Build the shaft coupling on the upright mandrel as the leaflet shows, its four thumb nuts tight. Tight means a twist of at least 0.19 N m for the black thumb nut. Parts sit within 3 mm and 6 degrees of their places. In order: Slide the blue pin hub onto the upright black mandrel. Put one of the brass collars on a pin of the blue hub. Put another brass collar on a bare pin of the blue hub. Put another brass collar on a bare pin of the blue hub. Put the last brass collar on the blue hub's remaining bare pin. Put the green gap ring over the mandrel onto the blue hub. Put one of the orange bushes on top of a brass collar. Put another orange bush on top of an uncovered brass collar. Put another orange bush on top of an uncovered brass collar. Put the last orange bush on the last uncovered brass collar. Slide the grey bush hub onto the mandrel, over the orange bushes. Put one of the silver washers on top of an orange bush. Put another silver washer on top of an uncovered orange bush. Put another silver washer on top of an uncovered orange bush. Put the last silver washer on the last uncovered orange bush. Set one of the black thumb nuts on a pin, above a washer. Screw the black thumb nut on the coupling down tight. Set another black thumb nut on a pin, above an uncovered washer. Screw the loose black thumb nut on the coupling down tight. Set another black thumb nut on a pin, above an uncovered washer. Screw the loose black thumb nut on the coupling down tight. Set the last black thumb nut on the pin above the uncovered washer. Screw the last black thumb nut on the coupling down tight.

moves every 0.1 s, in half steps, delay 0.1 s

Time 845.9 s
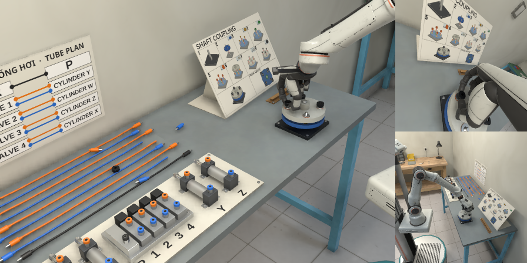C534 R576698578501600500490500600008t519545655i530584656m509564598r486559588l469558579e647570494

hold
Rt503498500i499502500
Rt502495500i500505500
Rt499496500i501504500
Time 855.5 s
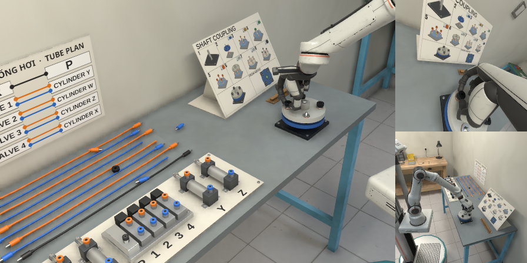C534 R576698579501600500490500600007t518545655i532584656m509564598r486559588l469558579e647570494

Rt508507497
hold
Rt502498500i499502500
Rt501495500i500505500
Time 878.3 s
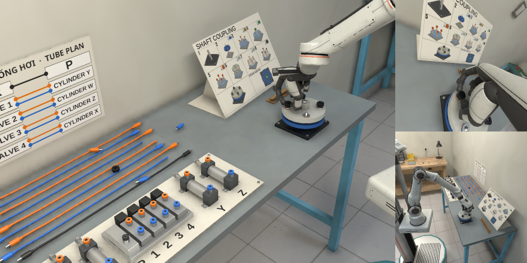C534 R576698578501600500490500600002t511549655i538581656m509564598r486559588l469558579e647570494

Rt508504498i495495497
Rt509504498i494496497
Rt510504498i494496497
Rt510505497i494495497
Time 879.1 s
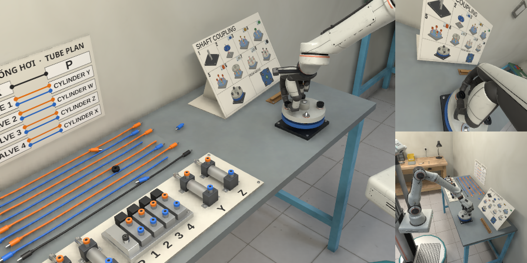C534 R576698578501600500490500600009t523544655i526585656m509564598r486559588l469558579e647570494

Rt501496500i499505500
Rt498497500i502503500
Rt493499500i507501500
Rt487503500i512497500
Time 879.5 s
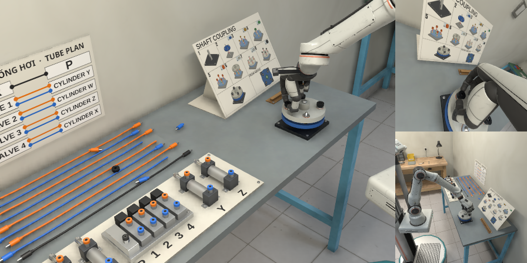C534 R576698578501600500490500600015t523540655i527590656m509564598r486559588l469558579e647570494

Rt486505500i513494500
Rt491506500i508494500
Rt499507499i501493499
Rt505509499i496492498
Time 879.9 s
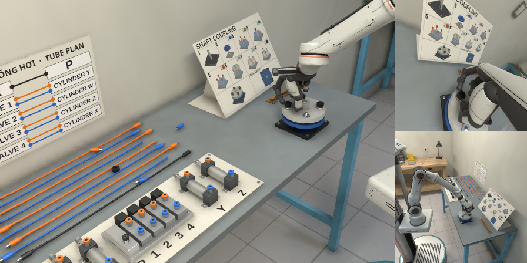C534 R576698578501600500490500600008t509545655i540585656m509564598r486559588l469558579e647570494

Rt507509498i495491497
Rt506506499i495494498
Rt507505498
Rt508504498i495495497
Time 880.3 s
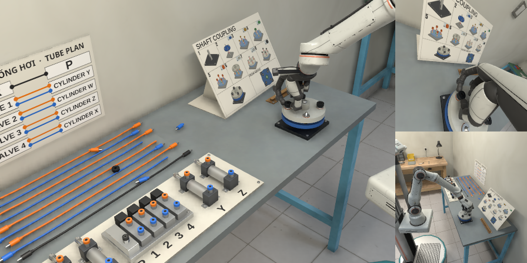C534 R576698578501600500490500600002t512549655i538581656m509564598r486559588l469558579e647570494

Rt508504497i495495496
Rt509505497i494496496
Rt509505497i494495496
Rt509506497i494495497
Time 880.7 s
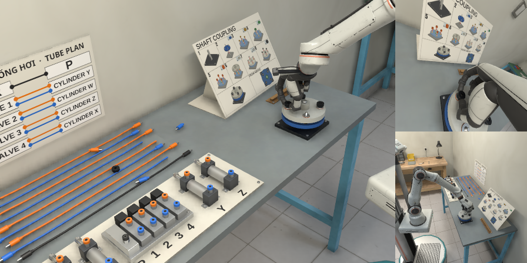C534 R576698578501600500490500600006t516546655i533583656m509564598r486559588l469558579e647570494

Rt508507497i495494497
hold
Rt502498500i498501500
Rt501495500i500504500
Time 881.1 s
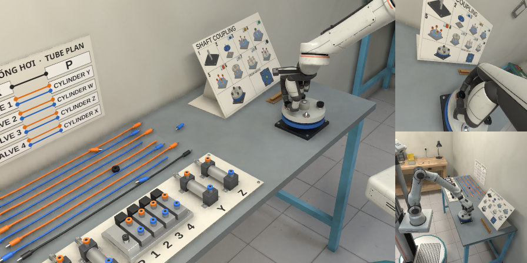C534 R576698578501600500490500600009t524544655i525585656m509564598r486559588l469558579e647570494

Rt500495500i501504500
Rt495498500i505502500
Rt489501500i510499500
R502500501t486505500i513496500
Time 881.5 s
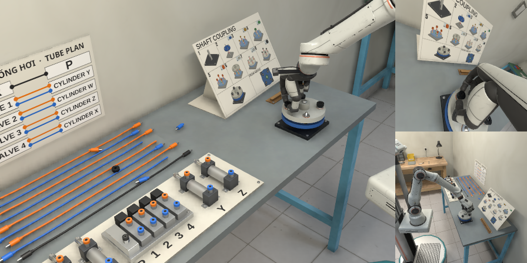C534 R576698578501600500490500600015t521540655i528589656m509564598r486559588l469558579e647570494

Rt489506499i511494499
Rt495507499i504494499
R503498499t502508499i498492498
Rt506510499i495491498
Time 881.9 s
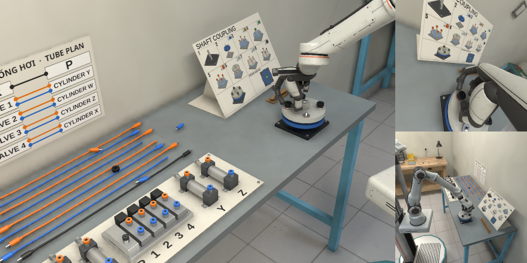C534 R576699578501600500490500600007t509546654i541584655m509564598r486559588l469558579e646570494

Rt507507499i495493498
Rt507505499
Rt507505498i495495497
Rt508504498i495496497
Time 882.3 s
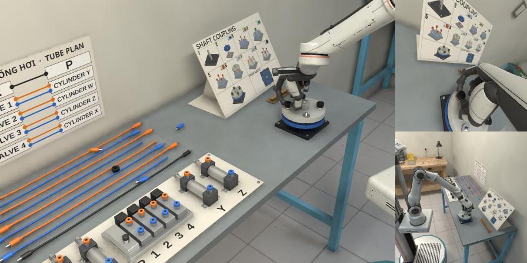C534 R576698578501600500490500600002t511549655i538581656m509564598r486559588l469558579e646570494

Rt509504497i494496496
Rt510505497i494496496
Rt510505497i494495497
Rt510506497i495494497
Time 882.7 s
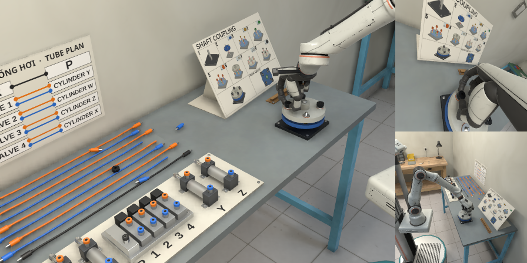C534 R576699579501600500490500600007t516546655i532584656m509564598r486559588l469558579e646570494

Rt508507497
Rt504499500i498500500
Rt501497500i499503500
Rt501496500i500505500
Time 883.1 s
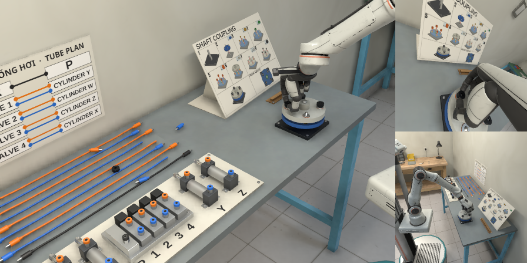C534 R576699579501600500490500600010t524543655i526586656m509564598r486559588l469558579e647570494

Rt497497499i503503499
Rt491499500i508500500
Rt486503500i512496500
Rt487506500i512494500
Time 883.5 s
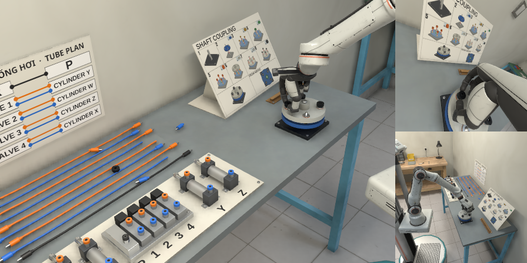C534 R576699578501600500490500600015t521540655i529590656m509564598r486559588l469558579e646570494

Rt493507500i507494500
Rt500508499i500493498
Rt505509498i495492497
Rt506509498i495492497
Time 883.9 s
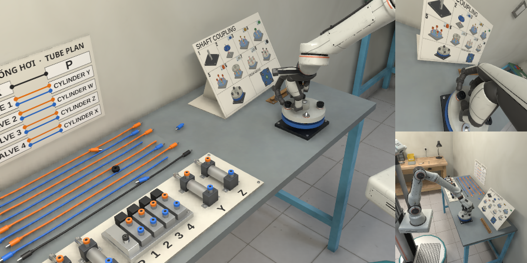C534 R576699578501600500490500600003t510548655i539581655m509564598r486559588l469558579e646570494

Rt506505499i496494498
Rt507504499i496495498
Rt508504498i495496497
Rt509504498i494496497
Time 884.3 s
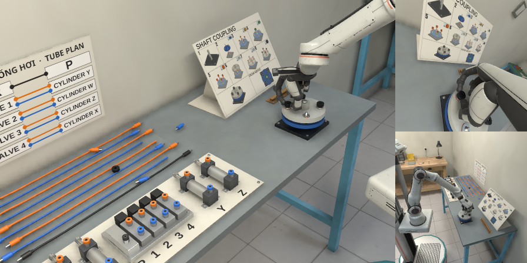C534 R576698578501600500490500600002t512549655i537581656m509564598r486559588l469558579e646570494

Rt510504497i494496497
Rt510505497i494495497
Rt510506497i495495497
Ri496494497
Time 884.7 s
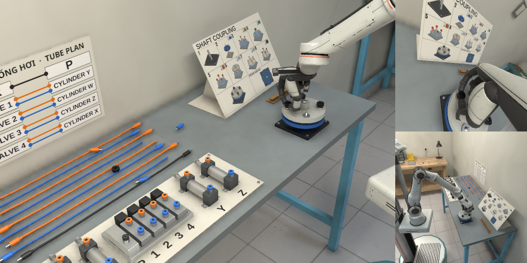C534 R576699579501600500490500600008t519545655i530585656m509564598r486559588l469558579e646570494

Rt507508497
Rt502498499i498502499
Rt502496500i500505500
Rt499496500i501504500
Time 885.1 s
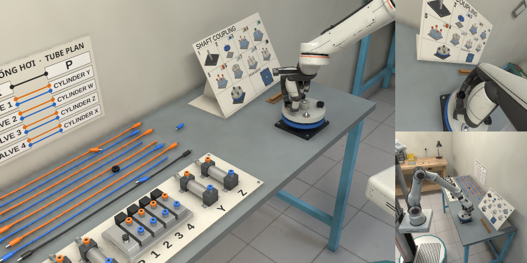C534 R576699579500600500490500600011t524543655i525587656m509564598r486559588l469558579e647570494

Rt494498500i506502500
Rt488502500i511498500
Rt486505500i513495500
Rt490506500i509494500
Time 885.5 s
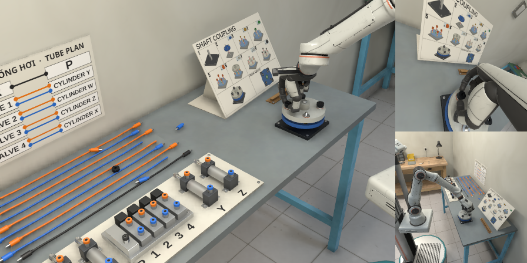C534 R576699578501600500490500600015t518540655i532589656m509564598r486559588l469558579e646570494

Rt497507499i503493499
Rt503509499i497492498
Rt506510498i495491497
Rt507506499
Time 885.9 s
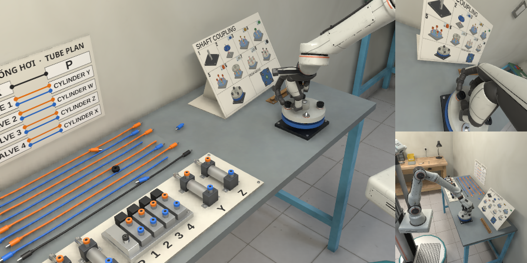C534 R576699578501600500490500600002t510549655i539581655m509564598r486559588l469558579e646570494

Ri496495497
Rt508504498i495496497
Rt508504497i494496497
Rt509504497i493496497
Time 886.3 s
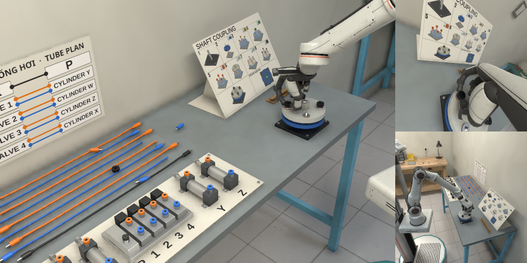C534 R576699578501600500490500600004t513548655i536582656m509564598r486559588l469558579e646570494

Rt510505497i494495497
Rt509506497i494495497
Rt509507497i496494497
Ri497494497
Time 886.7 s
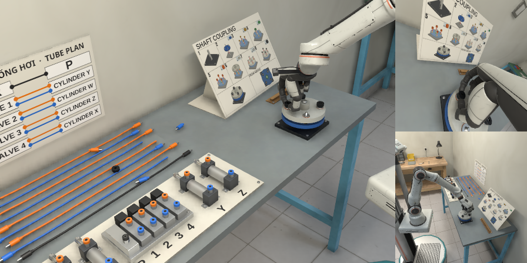C534 R576699579501600500490500600008t521545655i528585656m509564598r486559588l469558579e646570494

Rt503499500i498501500
Rt501496500i499504500
Ri500505500
Rt496497499i504503499
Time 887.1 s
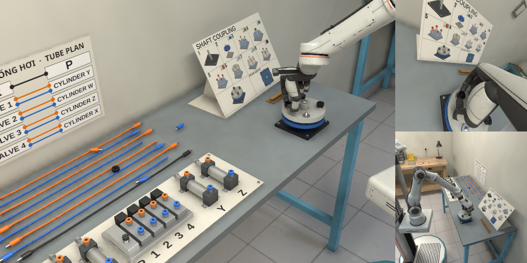C534 R576699578500600500490500600013t524542655i525588656m509564598r486559588l469558579e646570494

Rt491500500i510500500
Rt486504500i513496500
Rt488506500i512494500
Rt494507499i505493499
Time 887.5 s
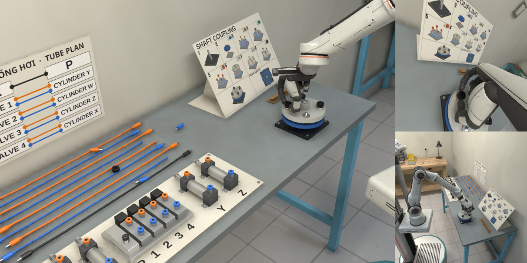C534 R576699578501600500490500600014t515541655i535589656m509564598r486559588l469558579e646570494

Rt501508499i499492498
Rt506509498i495491497
Rt507507499i495493498
hold
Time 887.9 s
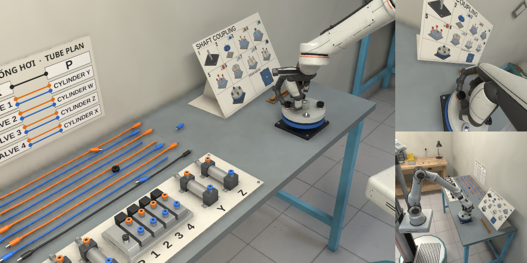C534 R576699578501600500490500600002t511549655i539580655m509564598r486559588l469558579e646570494

Rt507505498i495495497
Rt508505498i495495497
Rt509504498i494496497
Rt510505497i494496497
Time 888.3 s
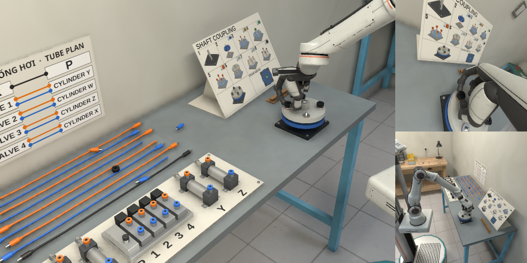C534 R576698578501600500490500600005t514547655i536582656m509564598r486559588l469558579e646570494

Rt510506497i493495497
Rt509506497
Rt508507497i496494497
Rt503500499i497500499
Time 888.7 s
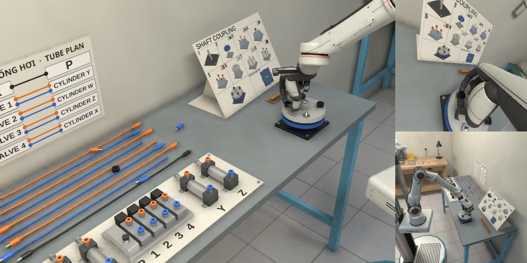C534 R576699578501600500490500600009t521545656i528585656m509564598r486559588l469558579e647570494

Rt502497499i499503499
Rt501495500i500505500
Rt498497500i502503500
Rt492499500i507501500
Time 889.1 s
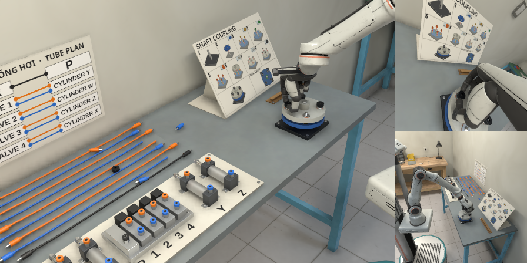C534 R576699578501600500490500600013t525541655i526588656m509564598r486559588l469558579e646570494

Rt487503500i512497500
Rt486506500i513495500
Rt491506500i508494500
Rt498507499i501493499
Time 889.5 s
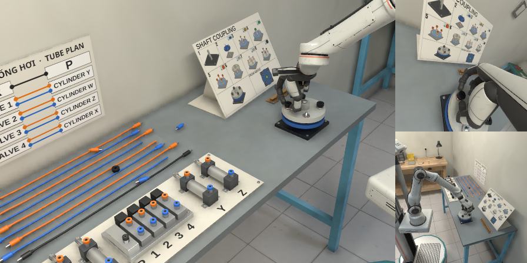C534 R576699578501600500490500600011t512543655i538587656m509564598r486559588l469558579e646570494

Rt505509498i496491497
Rt507509498i495491497
Rt507506499i496494498
Rt507505499i496495498
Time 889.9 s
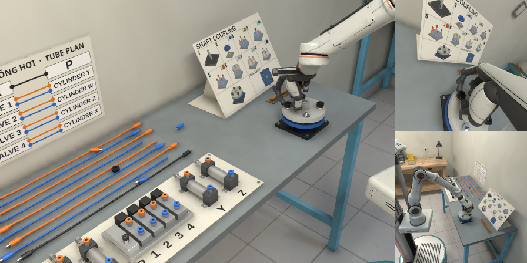C534 R576699578501600500490500600002t511549655i539580655m509564598r486559588l469558579e646570494

Rt508504498i495496497
Rt508504498i494496497
Rt509504497i493496496
Rt510505497i494495497
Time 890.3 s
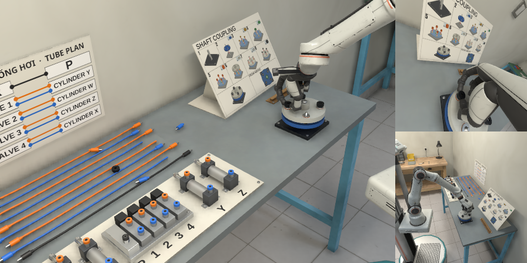C534 R576698578501600500490500600005t514547655i535583656m509564598r486559588l469558579e646570494

Rt510506497i495495497
Rt509507497i496494497
R501500498
Rt503499500i498501500
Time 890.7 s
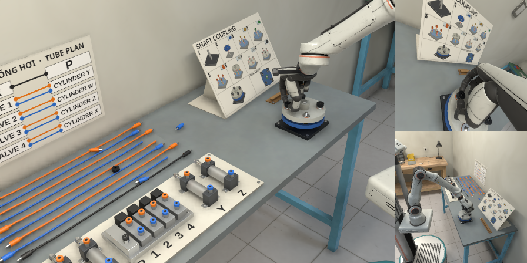C534 R576699579501600500490500600009t522544655i527585656m509564598r486559588l469558579e647570494

Rt501496500i499504500
Rt500496500i500504500
Rt496497499i505502499
Rt490501500i511499500
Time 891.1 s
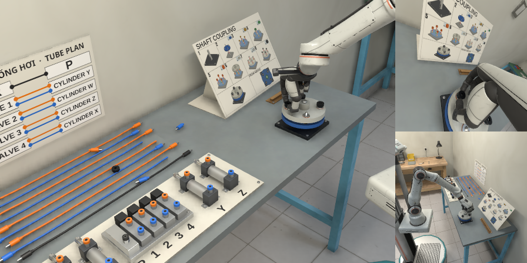C534 R576699578501600500490500600015t524541655i526589656m509564598r486559588l469558579e646570494

Rt486505500i514496500
Rt488506500i510494500
Rt495507499i503493499
Rt502508499i497492498
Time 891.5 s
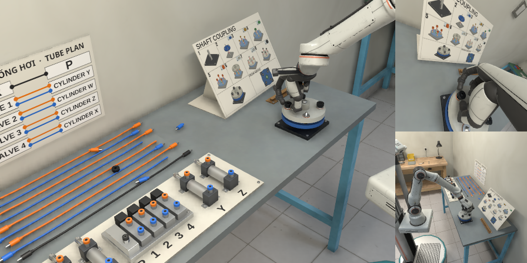C534 R576699578501600500490500600009t510544655i540586656m509564598r486559588l469558579e646570494

Rt506509498i495491497
Rt507506499
Ri496495498
Rt507504498
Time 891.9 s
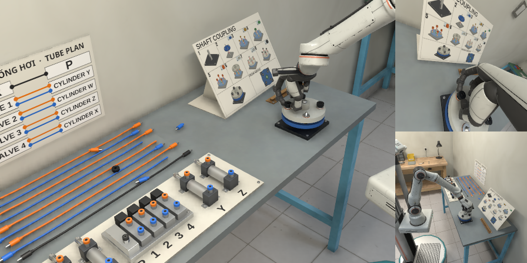C534 R576699578501600500490500600001t511549655i538580655m509564598r486559588l469558579e646570494

Rt508504498i494496497
Rt509504498i494496497
Rt510505498i494496497
Rt510505497i495495497
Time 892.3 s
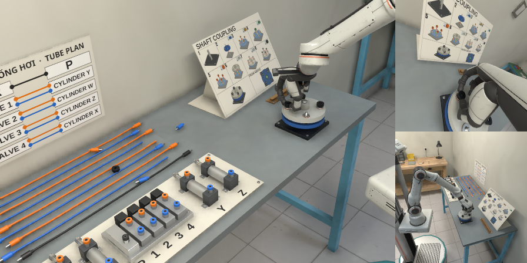C534 R576699578501600500490500600005t515547655i534583656m509564598r486559588l469558579e646570494

Rt509506497i495494497
Rt508507497
Rt504499499i497501499
Rt502497499i499504499
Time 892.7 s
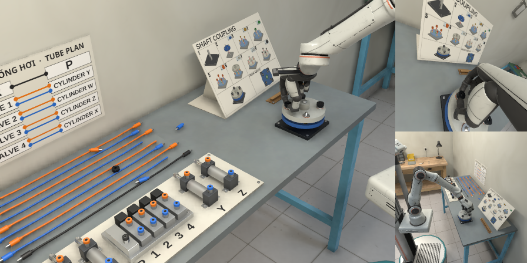C534 R576699578501600500490500600009t523544655i526585656m509564598r486559588l469558579e646570494

Rt501496500i500505500
Rt497497500i503503500
Rt491499500i508500500
Rt486503500i512496500
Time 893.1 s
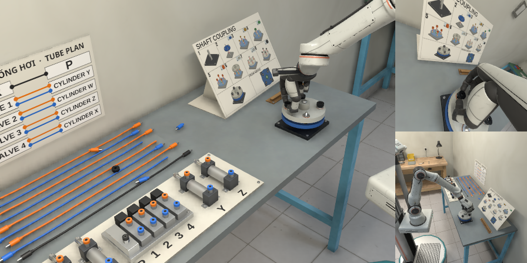C534 R576699578501600500490500600015t523540655i528590656m509564598r486559588l469558579e646570494

Rt486506500i512494500
Rt493507500i507494500
Rt500508499i500493498
Rt505509498i495491497
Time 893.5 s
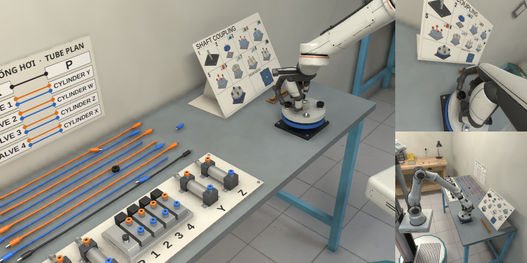C534 R576699578501600500490500600006t509546655i541584656m509564598r486559588l469558579e646570494

Rt506509498i495492497
Rt507506499i496494498
Rt507505499i495495498
Rt508504498
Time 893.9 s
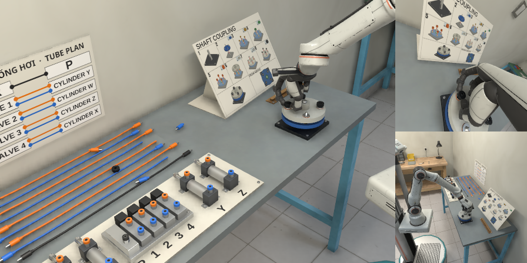C534 R576699578501600500490500600002t511549655i538581656m509564598r486559588l469558579e646570494

Rt509504498i494495497
Rt510505497i494495496
Rt510505497i494495497
Rt509506496i494494496
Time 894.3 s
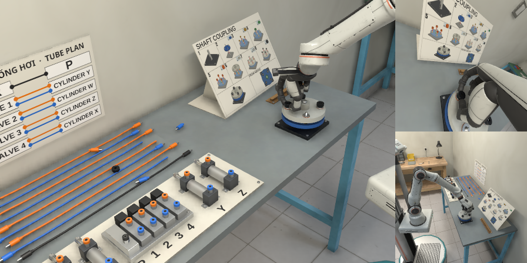C534 R576699578501600500490500600007t516546656i533584656m509564598r486559588l469558579e646570494

Rt508507497i496494497
hold
Rt502498500i499502500
Rt501495500i499505500
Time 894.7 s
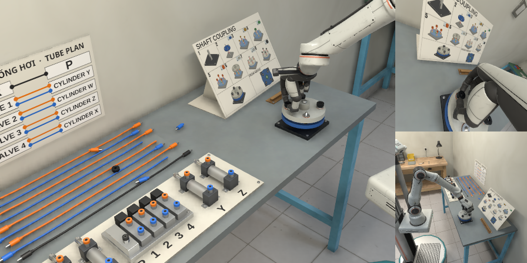C534 R576699578501600500490500600009t524544655i526585656m509564598r486559588l469558579e646570494

Rt499496499i501504499
Rt494498499i506502499
Rt488502500i511498500
Rt486505500i513495500
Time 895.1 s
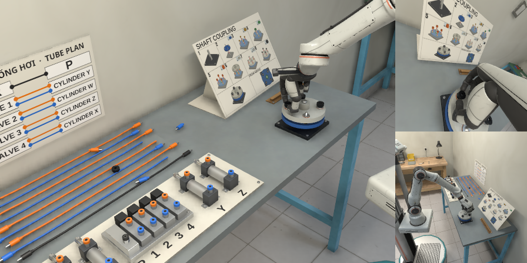C534 R576699578501600500490500600015t523540655i527590655m509564598r486559588l469558579e646570494

Rt490506500i510494500
Rt497507499i503493499
Rt503509499i497492498
Rt506509498i494491497
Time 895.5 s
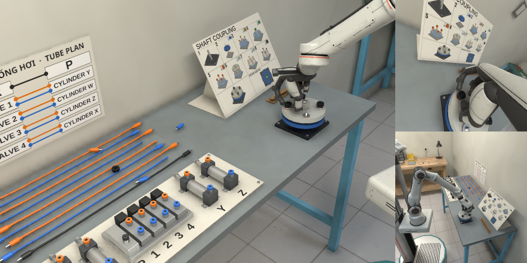C534 R576699578501600500490500600006t509546655i541583655m509564598r486559588l469558579e646570494

Rt506506499i495494498
Rt507505499
Rt507504498i495495497
Rt509504498i495496497
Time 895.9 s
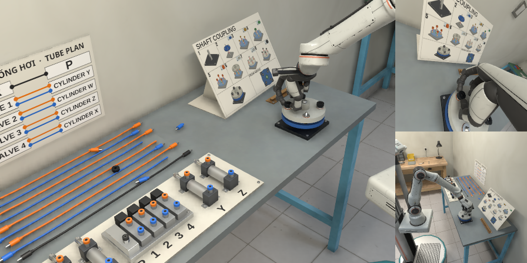C534 R576699578501600500490500600002t512549655i537581656m509564598r486559588l469558579e646570494

Rt509504498i494496497
Rt510505497i494495497
Rt510506497i494495497
Rt509507497i495494497
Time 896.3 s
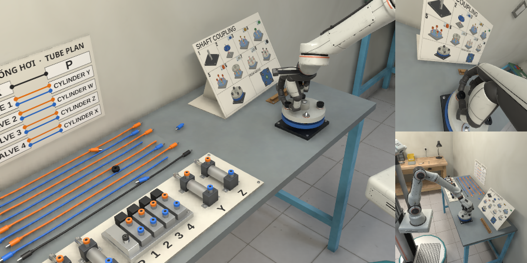C534 R576699578501600500490500600007t517546655i532584656m509564598r486559588l469558579e646570494

Rt508507497
Rt503499500i498501500
Rt501496500i499504500
Rt500496500i500504500
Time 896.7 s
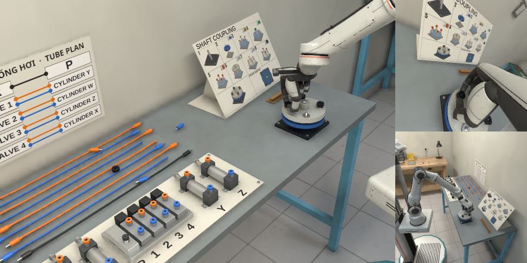C534 R576699579501600500490500600010t524544655i526586656m509564598r486559588l469558579e646570494

Rt496497499i504502499
Rt491500500i510499500
Rt486504500i513496500
Rt488506500i512495500
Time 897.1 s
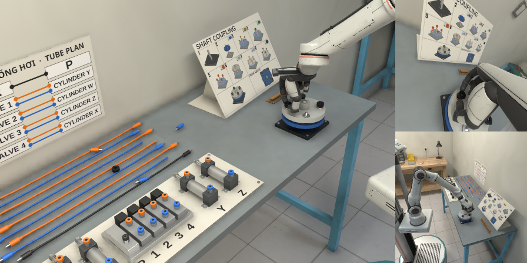C534 R576699578501600500490500600015t520540655i530589656m509564598r486559588l469558579e646570494

Rt494507499i505494499
Rt501508499i499493498
Rt506509498i495491497
Rt507507499i495493498
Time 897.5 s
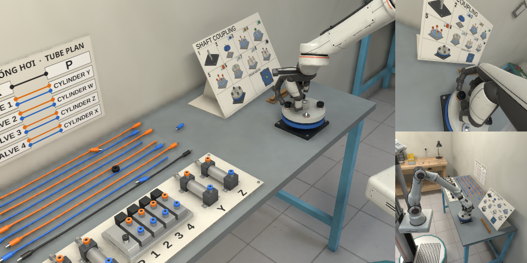C534 R576699578501600500490500600004t510548654i540582655m509564598r486559588l469558579e646570494

Rt506505499
Rt507504499i496495498
Rt508504498i495496497
Rt509504498i494496497
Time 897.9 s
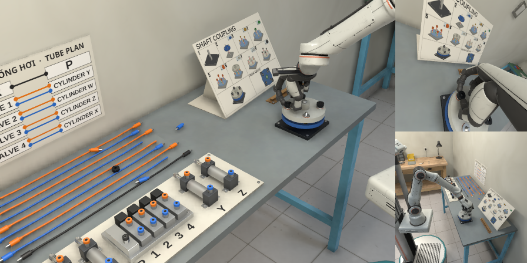C534 R576699578501600500490500600003t513548655i537581656m509564598r486559588l469558579e646570494

Rt509504497i493496497
Rt510505497i494495497
Rt510506497i495494497
Rt509507497i497494497
